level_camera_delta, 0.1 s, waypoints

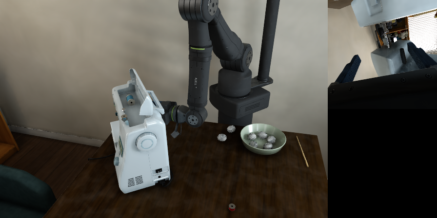R -121 578 923, -90 9 43, -43 0 -90, 110. Camera 726, -4 53 85, 100 8 0

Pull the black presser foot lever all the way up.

R491500507500499499499
